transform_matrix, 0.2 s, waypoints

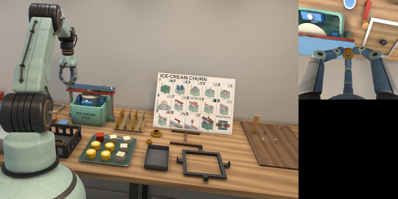R 587 29 208, 0 0 -100, 55 83 0, 23, tips 0 -19 146, 17 10 146, -17 10 146. Base. Camera -735 -312 679, 92 -6 -39, -5 -100 5
matrix: -0.835 0.551 -0.002 0.587 0.551 0.835 0.002 0.029 0.003 0.000 -1.000 0.208; gripper: 0.023; thumb: 0.000 -0.019 0.146; index: 0.017 0.010 0.146; middle: -0.017 0.010 0.146
base: 0.000 0.000 0.000

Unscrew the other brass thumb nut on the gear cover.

matrix: -0.997 0.073 -0.003 0.587 0.073 0.997 0.000 0.028 0.003 0.000 -1.000 0.208; gripper: 0.008; thumb: 0.000 -0.008 0.141; index: 0.005 0.001 0.139; middle: -0.006 0.002 0.140
